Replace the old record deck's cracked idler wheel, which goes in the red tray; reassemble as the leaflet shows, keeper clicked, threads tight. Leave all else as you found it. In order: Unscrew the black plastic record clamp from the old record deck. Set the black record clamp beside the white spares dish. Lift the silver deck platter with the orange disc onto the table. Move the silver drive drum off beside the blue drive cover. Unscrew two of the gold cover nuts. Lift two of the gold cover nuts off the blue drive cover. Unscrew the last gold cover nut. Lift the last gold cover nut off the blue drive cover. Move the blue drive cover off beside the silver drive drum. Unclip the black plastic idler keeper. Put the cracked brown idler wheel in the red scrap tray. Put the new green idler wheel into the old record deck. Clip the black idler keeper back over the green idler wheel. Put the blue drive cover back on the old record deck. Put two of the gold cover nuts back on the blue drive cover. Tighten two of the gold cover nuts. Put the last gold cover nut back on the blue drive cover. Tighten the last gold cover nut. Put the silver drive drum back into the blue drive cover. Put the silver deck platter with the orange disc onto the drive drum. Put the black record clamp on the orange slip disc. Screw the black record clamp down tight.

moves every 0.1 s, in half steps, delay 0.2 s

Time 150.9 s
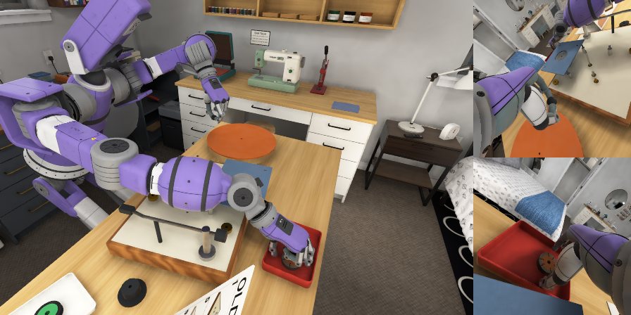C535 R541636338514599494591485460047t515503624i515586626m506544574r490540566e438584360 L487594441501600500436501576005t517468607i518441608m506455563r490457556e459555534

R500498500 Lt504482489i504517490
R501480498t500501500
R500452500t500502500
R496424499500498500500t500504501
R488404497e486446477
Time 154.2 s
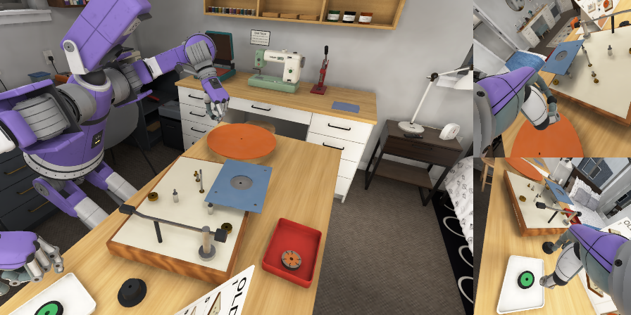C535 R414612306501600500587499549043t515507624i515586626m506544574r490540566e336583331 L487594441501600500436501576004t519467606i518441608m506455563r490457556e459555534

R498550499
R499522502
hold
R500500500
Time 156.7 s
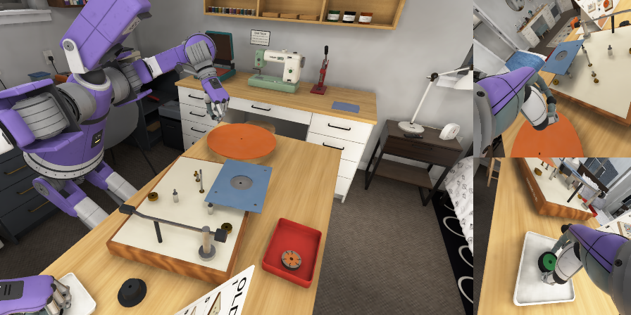C535 R412637305500600500586500551030t515515624i515577626m506544574r490540566e334584332 L487594441501600500436501576003t516467606i518441608m506455563r490457556e459555534

Rt500503500i500496499
Rt501509499i501491498m500500498r500500498
Rt501514498i502485497m500500497r500500497
R500484500m500500497
R500454500t501515498i501485498m500500497r500500497e500504500
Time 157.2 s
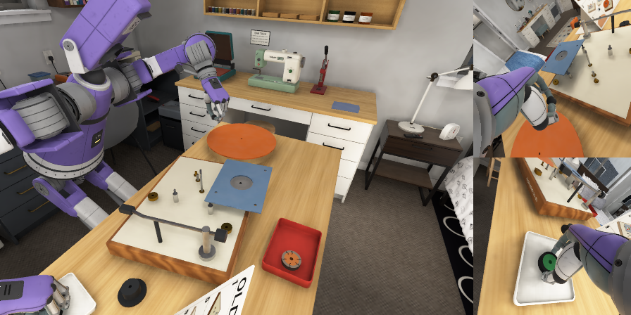C535 R412637305500600500586500551028t515516624i515575625m506544573r490540565e334584332 L487594441501600500436501576003t516467606i518441608m506455563r490457556e459555534

R502424505m500500497r500500497e500502500
R507404509m500500497e506494496
R514396519i502486497m500500497r500500497e511492494
R521398532
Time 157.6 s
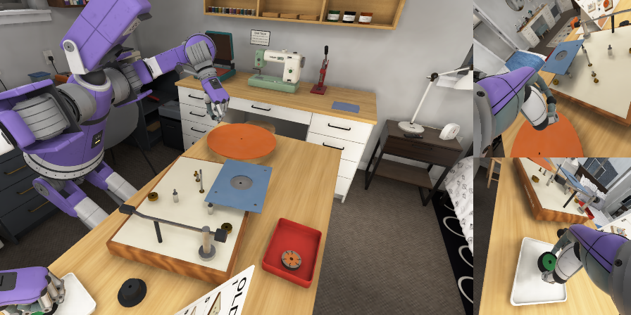C535 R413625306500600500586500551027t515517624i514574626m506544569r490541561e334584332 L487594441501600500436501576003t516467606i518441608m506455563r490457556e459555534

R533406548m500500497r500501497
R542420562
R550436574500500500500m500500497r500501498
R556456581
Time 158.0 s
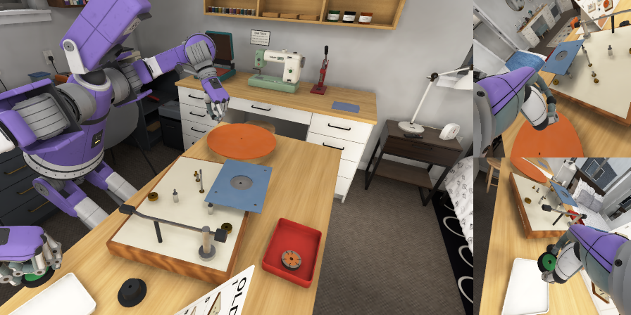C535 R418604314500600500586500551027t515517624i515574625m506544565r490541558e339581329 L487594441501600500436501576003t516467606i518441608m506455563r490457556e459555534

R561472589
R562486592m500501499r500502499
R563494595
R564500593
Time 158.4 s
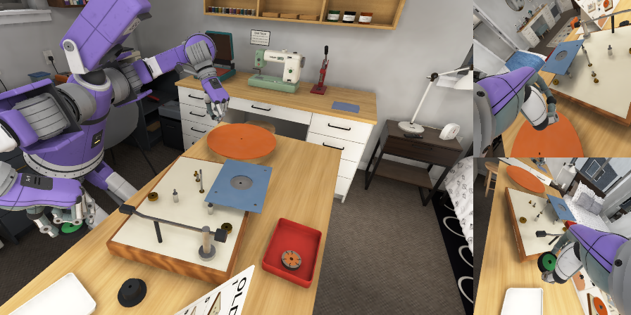C535 R430595332500600499586500551027t515517624i515574625m506544563r490542556e347578326 L487594441501600500436500576003t516467606i518441608m506455563r490457556e459555534

R563500590
R563500595
R562500592
R564502593e583476497
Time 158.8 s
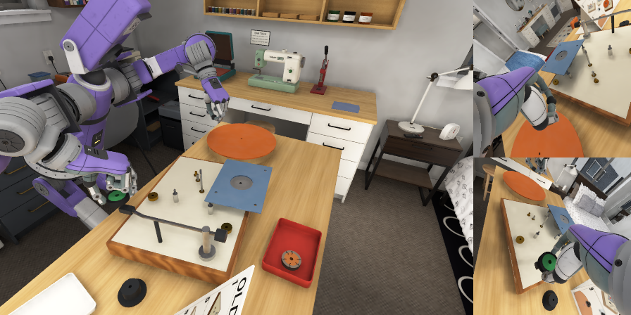C535 R444595352500600500586501551028t515517624i515574625m506545563r490544555e360574323 L487594441501600500436501576003t516467606i518441608m506455563r490457556e459555534

R564500593e590472502 Lt504484491i504517489
R562500592e589468508
R562502592
R561500589
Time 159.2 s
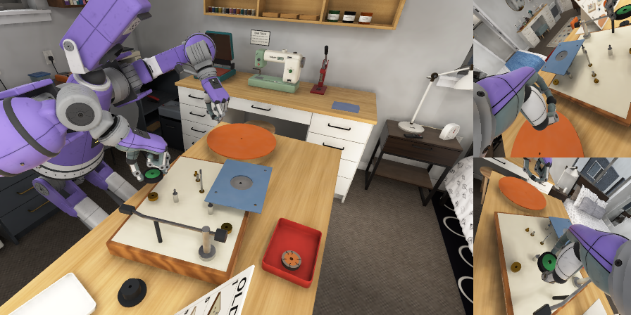C535 R458595372499600500586501551028t515517624i515574625m506545563r490544555e379568323 L487594441501600500436500576003t517467606i518441608m506455563r490457556e459555534

R561510589
R556526581
R545550566
R528574542e540518514
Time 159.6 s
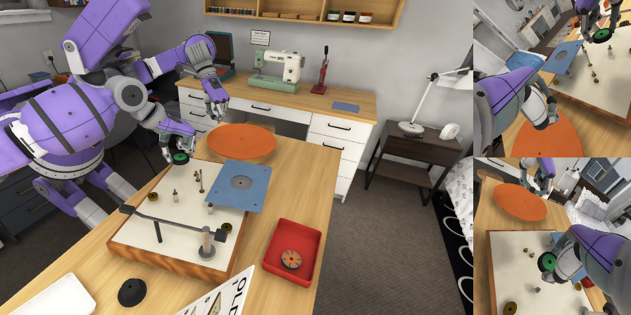C535 R471597392500600500586500551028t515517624i515574625m506545563r490544555e400564329 L487594441501600500436501576004t518467606i518441608m506455563r490457556e459555534

R515584521e521524506
R506578507
R502554501
R499526497
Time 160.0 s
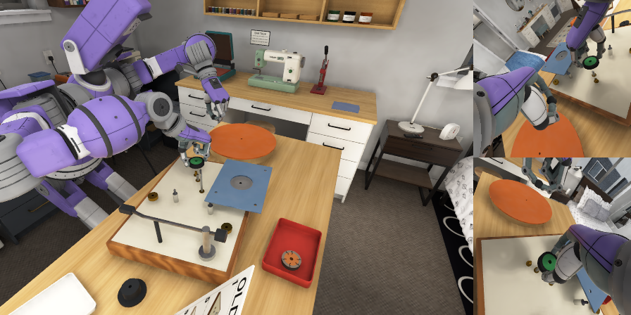C535 R476612400500600500586500551028t515517624i515574625m506545563r490544555e406568331 L487594441501600500436501576004t518467606i518441608m506455563r490457556e459555534

hold
hold
hold
hold
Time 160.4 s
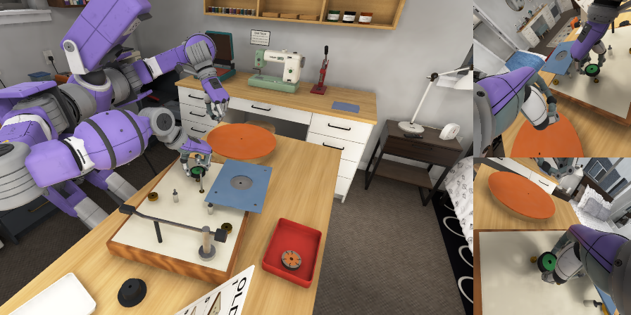C535 R476617400500600500586500551028t515517624i515574625m506545563r490544555e406570331 L487594441501600500436501576004t518467606i518441608m506455563r490457556e459555534

R501502498
R501504498
R501508498
R500510500
R500512500
R500512500
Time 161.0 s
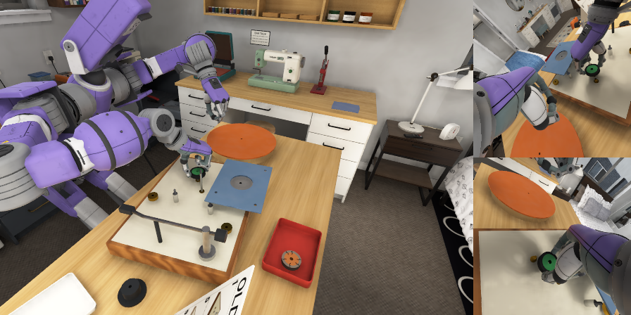C535 R476618399500600500586500551028t515517624i515574625m506545563r490544555e406571330 L487594441501600500436501576004t518467606i518441608m506455563r490457556e459555534

R500512500
R500512500
R500512500
R500512500
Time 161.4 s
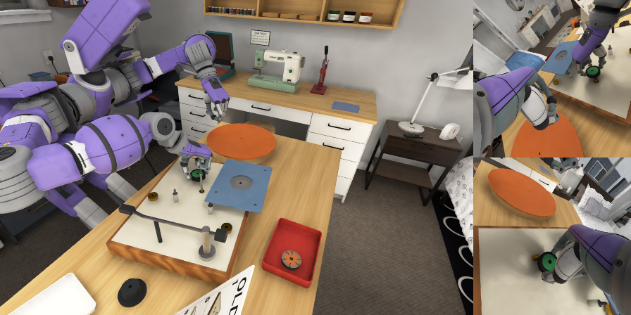C535 R476621400500600500586500551028t515517624i515574625m506545563r490544555e406572330 L487594441501600500436501576004t518467606i518441608m506455563r490457556e459555534

R500512500
R500510500
R500506500
hold
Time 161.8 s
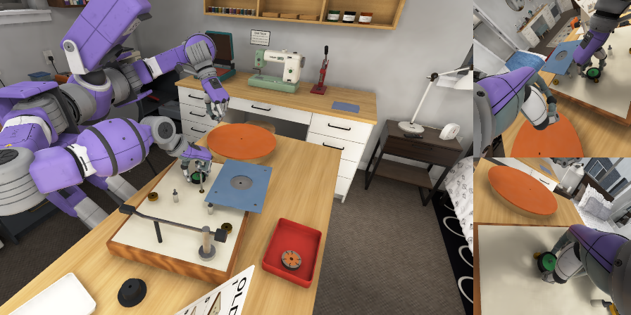C535 R476623400500600500586500551028t515517624i515574625m506545563r490544555e406573330 L487594441501600500436501576004t518467606i518441608m506455563r490457556e459555534

hold
Rt501508499i501493499
Rt500499500i500499500
Ri500501500
Rt500498500i500501500
Rt500498500i500502500
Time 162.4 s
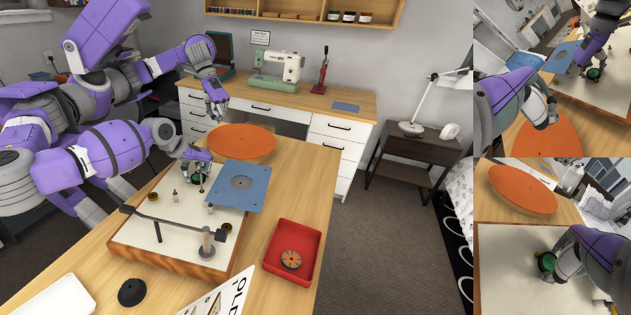C535 R476624400500600500586500551030t515515625i515575625m506545563r490544555e406573330 L487594441501600500436501576004t518467606i518441608m506455563r490457556e459555534

Rt500498500i500503500
Rt500495500i500507500m500499504r500498504
Rt500497500m500499506r500499505
Rm500500506r500499505
Rm500500506r500499505
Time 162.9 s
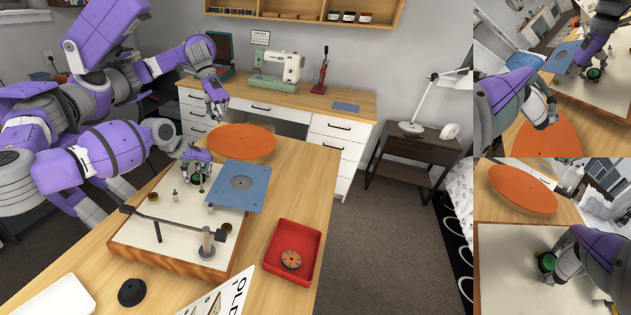C535 R476624400500600500586500551037t515511625i515582625m506544566r490542559e406573330 L487594441501600500436501576004t518467606i518441608m506455563r490457556e459555534

Rm500500505r500499505
Rm500499504r500498504
hold
R500498500
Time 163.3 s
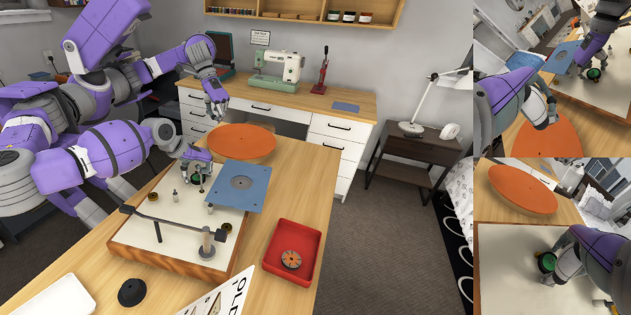C535 R476624400500600500586500551038t515510624i515583625m506544573r490541565e406573330 L487594441501600500436501576004t518467606i518441608m506455563r490457556e459555534

R500496500m500500501r500500501
R500494500
R500480500
R500454500
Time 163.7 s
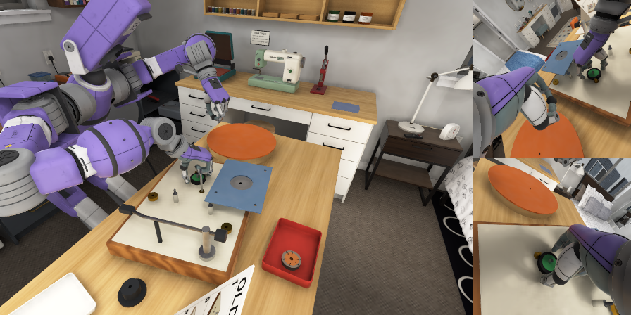C535 R476623400500600500586500551038t515510624i515583625m506543574r490540566e406573330 L487594441501600500436501576004t518467606i518441608m506455563r490457556e459555534

R496428494 L496506488500494500500
R491408485e484458498 L490516466500482500500
R482402471e474456496 L483528439500470500500
R473408455e458470487 L480536421500462500500
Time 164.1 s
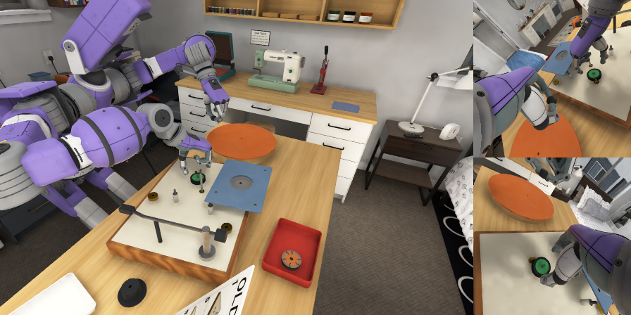C535 R475609398500600500586500551038t515510624i515583625m506543574r490540566e404567330 L486595438500600500431500573004t518467606i518441608m506455563r490457556e460554530

R462426439e443486481 L478542411500456500500
R451444424e427498477 L475542408500454500500
R446466416 L476542410500454500500
R443482410499500502500 L475540412500456500500
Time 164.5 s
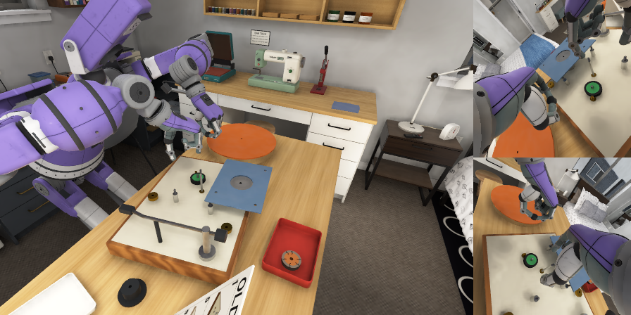C535 R467592386501600500586499551038t515510624i515583625m506543574r490540566e392563326 L481604420500600500412500548004t518467606i518441608m506455563r490457556e467550507

R442494408 L479542423500462500500
R441498407 L484546438499468497500
R442500410 L490548461499480497500
R442500410 L492548482500490500500e500522463
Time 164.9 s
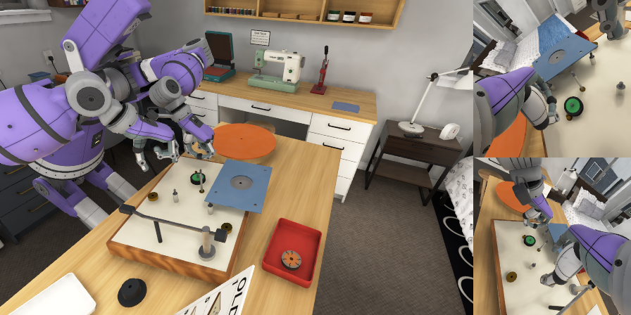C535 R455590366500600500586500551038t515510624i515583625m506543574r490540566e373569323 L477613403500600500402500521004t518467606i518441608m506455563r490457556e468552482

R442500408 L498540495e500514483
R442498408
R449500419 L500504500
R458500433
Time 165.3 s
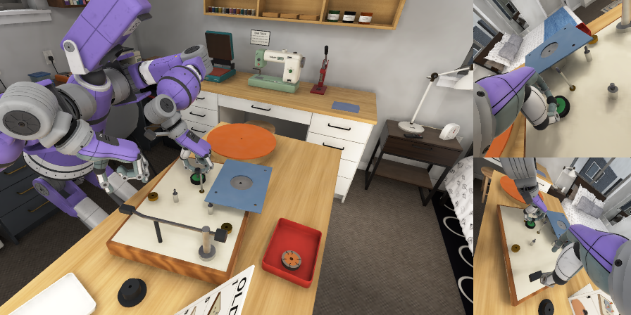C535 R442590346500600500586500551038t515510624i515583625m506543574r490540566e358574323 L476621401500600500401500517004t518467606i518441608m506455563r490457556e468555477

R474500457
R489500480
hold
hold
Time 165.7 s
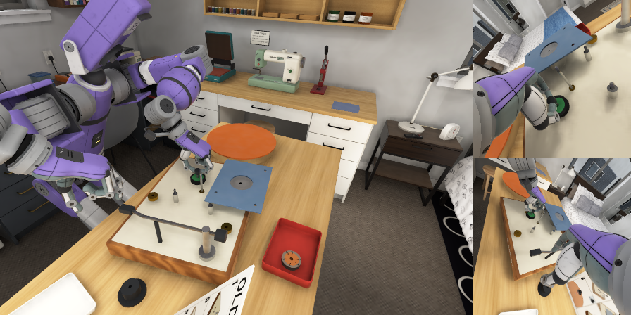C535 R436590336500600500586500551038t515510624i515583625m506543574r490540566e352576324 L476621401500600500401500517004t518467606i518441608m506455563r490457556e468555477

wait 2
L500502500
L499506502
L499510502
L500512500
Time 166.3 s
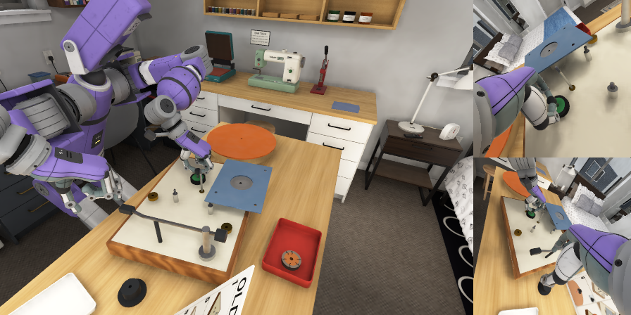C535 R436590337500600500586500551038t515510624i515583625m506543574r490540566e352576324 L476621401500600500401500517004t518467606i518441608m506455563r490457556e468555477

L500512500
L500512500
L500512500
hold
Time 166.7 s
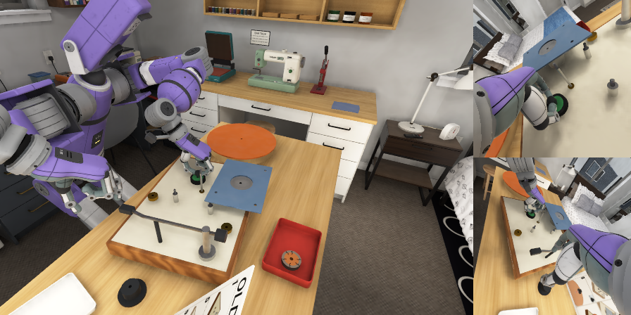C535 R436590337500600500586500551038t515510624i515583625m506543574r490540566e352576324 L476623401500600500401500517003t518467606i518441608m506455563r490457556e469557476

hold
hold
Lt501491496i502509496
Lt500501500i500501500
Li500499500
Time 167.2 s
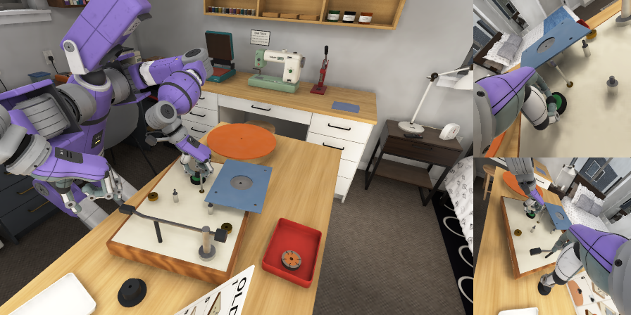C535 R436590337500600500586500551038t515510624i515583625m506543574r490540566e352576324 L476625401500600500401500517003t518467606i518441608m506455563r490457556e469557476

Lt500502500i500499499
L500502500t500502499i500499499
Lt500503500i500498499
Lt500503500i500498500
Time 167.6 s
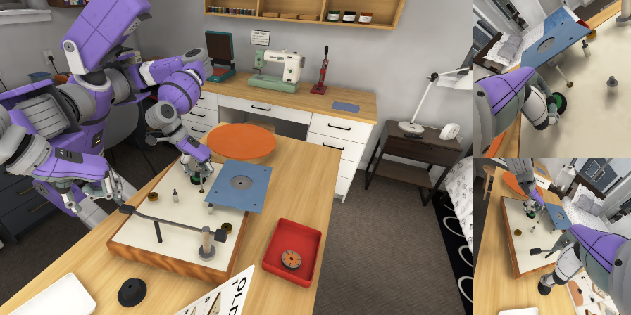C535 R436590337500600500586500551038t515510624i515583625m506543574r490540566e352576324 L476625401500600500401500517007t518469606i518439608m506455563r490457556e469557476

Lt500502500
Lt500499500i500498500m500501505r500502504
L500498500i499498500m500502507r500501505
Lm500502508r500501505
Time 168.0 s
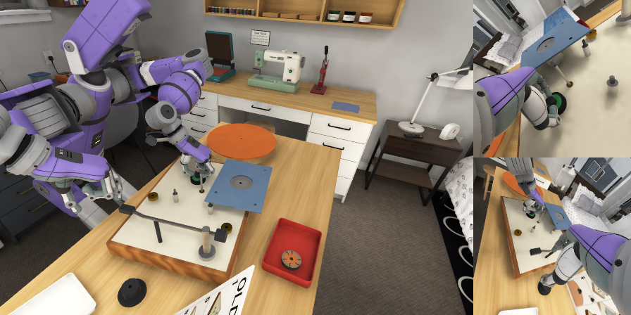C535 R436590337500600500586500551038t515510624i515583625m506543574r490540566e352576324 L476625401500600500401500517011t518472606i518437608m506455563r490457556e469557476

L500496500m500500506r500501505
L500488500m500499504r500501504
L501472498r500501504
L501472498
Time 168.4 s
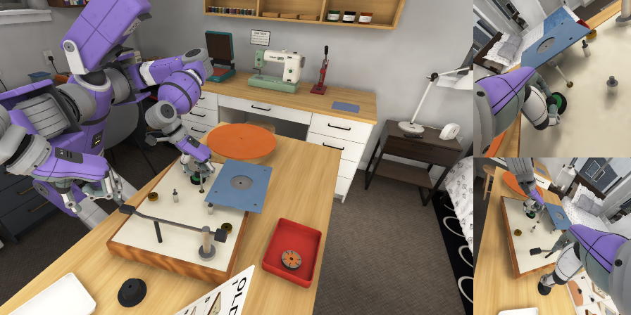C535 R436590337500600500586500551038t515510624i515583625m506543574r490540566e352576324 L476624401500600500401500517009t518470606i517435608m506457572r490459563e469557476

L500486500m500500501
hold
hold
hold
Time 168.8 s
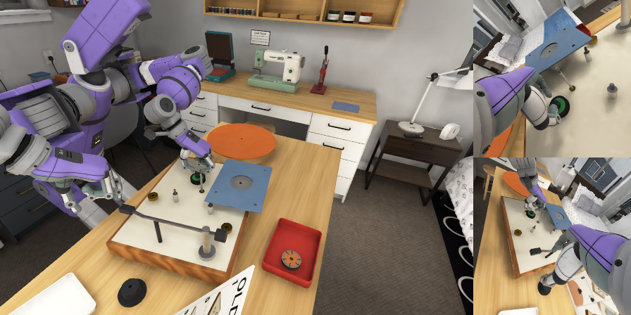C535 R436590337500600500586500551038t515510624i515583625m506543574r490540566e352576324 L476620401500600500401500517009t518470606i517435608m506457574r490460566e468555477

L501498498t500495500i501505500
hold
Li501505500
L500502500i500505500
L500504500t499499500i500505500
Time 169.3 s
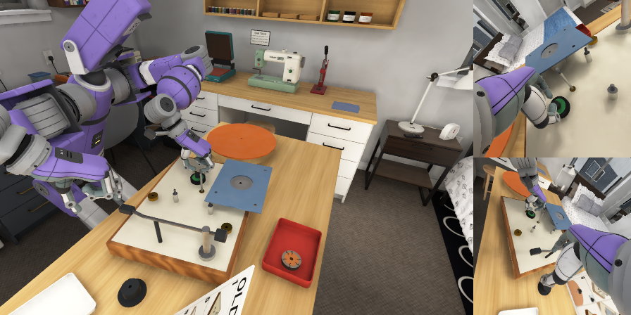C535 R436590337500600500586500551038t515510624i515583625m506543574r490540566e352576324 L476620400500600500401500517003t518466606i518440608m506457574r490460566e468555477

L500506500t499499500i500505500
L500506500t500498500i501505499
L500506500t500497500i501505499
L500510500t500497500
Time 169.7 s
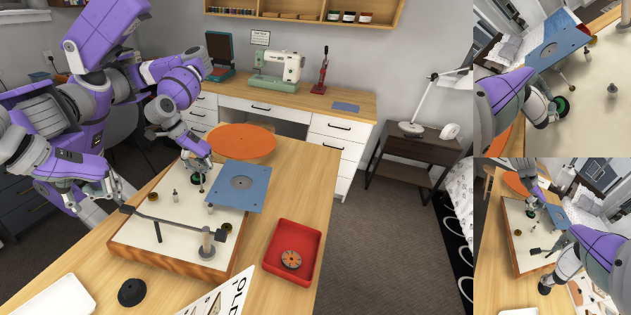C535 R436590337500600500586500551038t515510624i515583625m506543574r490540566e352576324 L476621400500600500401500517000t517464606i519446608m506457574r490460566e469556477

L500514500t500497500i500502500
L500516500t500496500
L499522502e500502496
L499524502t500497501e500502496
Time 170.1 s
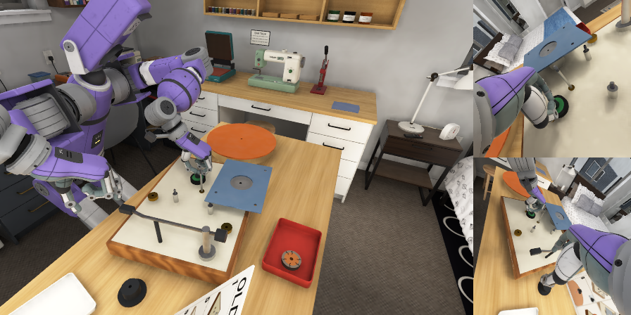C535 R436590337500600500586500551038t515510624i515583625m506543574r490540566e352576324 L476622400500600500401500517000t517461605i519449607m506457574r490460566e469557476

L499524502e501508496
Le503514497
L499520502
L501508503
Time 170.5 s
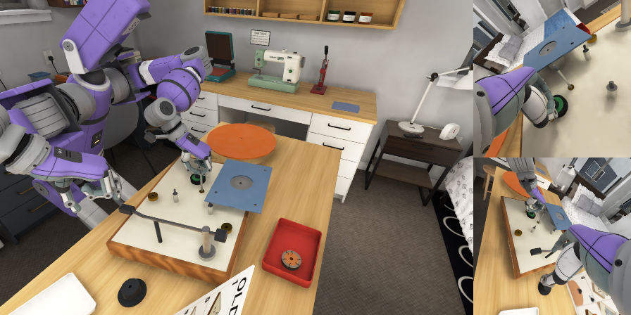C535 R436590337500600500586500551038t515510624i515583625m506543574r490540566e352575324 L476622400501600499401501517000t517460605i519448606m506457574r490460566e469556476

L501490503
L501468503t501501501i500499501
L500448500t502491495i502508495m500500498r500500498
L498438499t503483488i504516488m500500497r500500497e489464506
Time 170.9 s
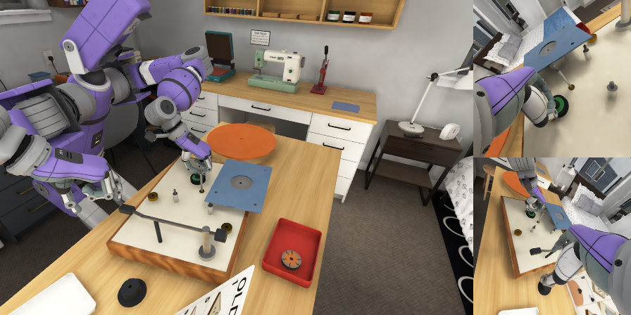C535 R436590336500600500586500551038t515510624i515583625m506543574r490540566e352576324 L476619401500600500401500517000t517460607i519448608m506457574r490460566e468555477

L500436500t504478484i505520485m500500497r500500497e488462508
L500436500m500500497r500500497e488466508
L500440500m500500497r500500497
L500462500m500500497r500500497
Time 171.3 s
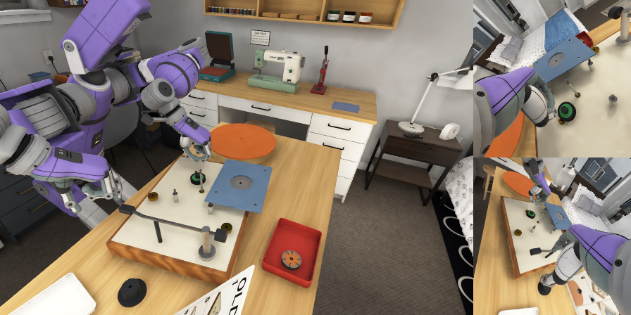C535 R436590337500600500586500551038t515510624i515583625m506543574r490540566e352576324 L476606401500600500401500517000t518459606i519449607m506456571r490459563e466548479

Lt503480485i504518486m500500497r500500497
Lt502484489i503514490m500500497r500499497
Lt502489492i503510493m500500497r500499497
Lt501492494i501505496
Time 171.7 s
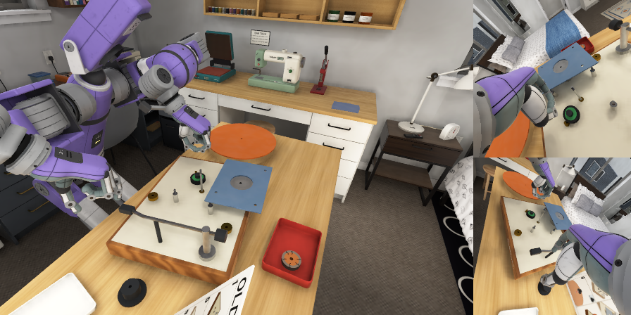C535 R436590337500600500586500551038t515510624i515583625m506543574r490540566e352576324 L476601401500600500401500517000t518459606i519449607m507456567r490459559e465546479

Lt501496500i500501503m500501502r500501500
Lt501509511i498483516m499503519r500505513
Lt498535519i499459520m498482548r499496544
Lt497547515i501450510m497449554r498461562
Lt498539506i501468500m498438537r498432548
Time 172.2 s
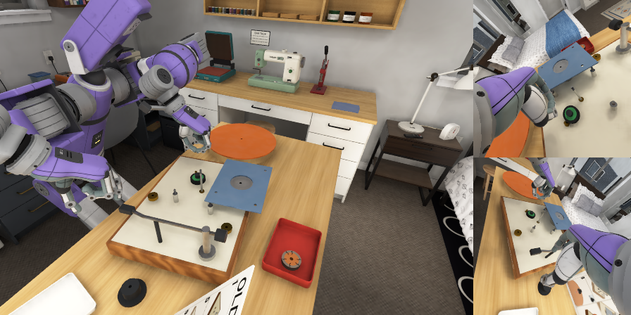C535 R436590337500600500586500551038t515510624i515583625m506543574r490540566e352576324 L476601401500600500401500517000t518463613i518439620m506460578r490463565e465546479

Lt499521498i503483496r498439519
Lt500511497m500482500r499468500
Li502495498m500493499r500490498
Li501498499
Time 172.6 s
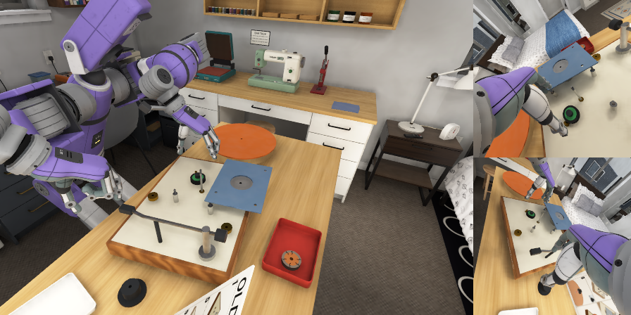C535 R436590337500600500586500551038t515510624i515583625m506543574r490540566e352576324 L476601401500600500401500517096t516509624i520396625m504398626r487398623e465546479

Ri500501500 Lt500501500
Rt500496501i501506501m499501508r500499503
Rt500488501i503513501m498507527r500498519 Lt500499500
Rt500482499i505518499m498533545r498520546 Li500496499
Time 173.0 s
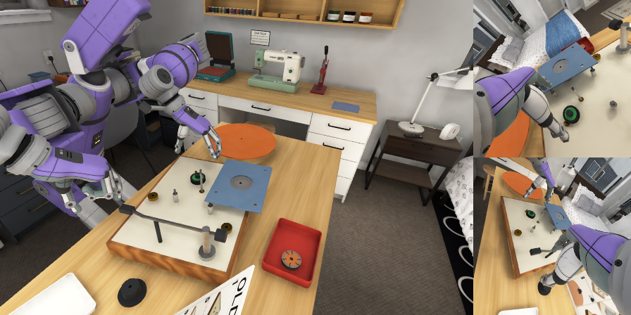C535 R436590337500600500586500551038t515510625i515584625m506543575r490540566e352576324 L476601401500600500401500517096t515514623i521397625m504394625r488394622e465546479

Rt500483498i505515498m498557540r496554551 Li500497499
Rt500489498i503509498m499552521r497565532
Rm501529504r500540509
Rm501512500r501519498
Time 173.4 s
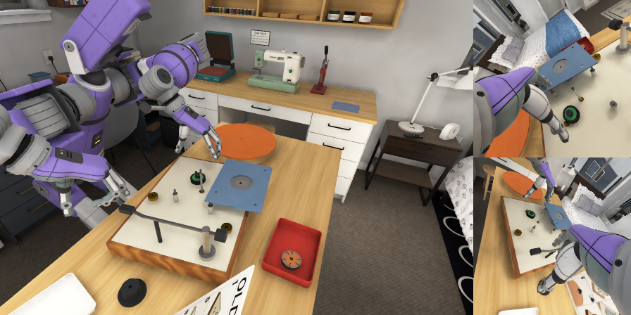C535 R436590337500600500586500551090t515490624i520604625m503586625r487574621e352576324 L476601401500600500401500517096t515513622i521395624m504394625r488394622e465546479

Rr501508498
Rm500503500
R504500501502504501500t500507501i500497501m500497499r500497500 L503498499497498501500t500493502i500507501m500504500r500503500
R519500506505518504500t500513501i500491501m500491499r500490500 L511498500496490505500t500487502i500512501m500509500r500509500
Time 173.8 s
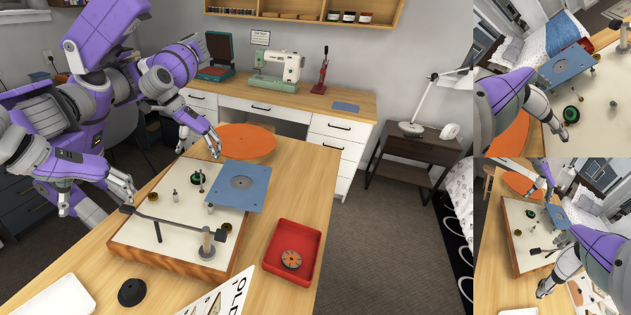C535 R436590337500600500586500551096t515488623i521605624m504606626r488605622e352576324 L476601401500600500401500517096t515513623i521394624m504394625r488394622e465546479

R537502509509534510500t500515501i500488501m500488500r500488500 L522496505493480508500t500486501i500514500m500512500r500511500
R553504513514546514500t500513500i500489500m500487500r500489500 L532494506490470513500i500512500m500512500r500511500
R563504515517556518500t500512500i500490499m500487500r500488500 L539492505487464516500i500512500m500512500r500511500
R565504515517558518500t500514500i500490500m500488500r500488500 L543494506487462516500i500513500m500512500r500511500
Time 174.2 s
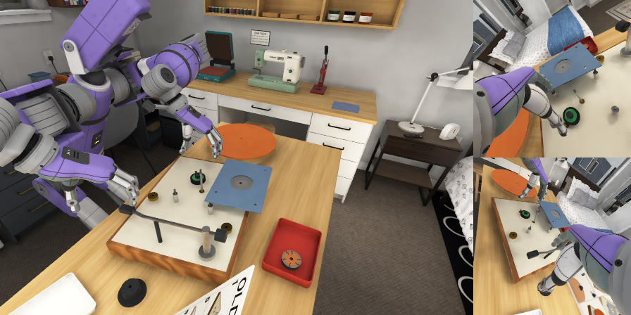C535 R441590338495600505594503535078t515502624i521594626m504595625r488595622e358574323 L479601401496600496400496507078t515500624i521409625m504405625r488404622e466547480

R563502515515558517500t500515500i500489500m500488500r500488500e557480497 L543494506484462517500t499498498i500512500m500512500r500511500
R563502515516558515500t500512500i500488500m500488500r500488500e556478501 L540492508484462517500t499492500i500511500m500512500r500511500
R565502515517560516500t500502500i500488500m500489500r500489500e561474503 L542492508486460518500t500487500i500505500m500512500r500512500
R563504515517560518500t500501500i500495500m500495500r500495500 L542494508486460518500t500488500i500504500m500505500r500505500
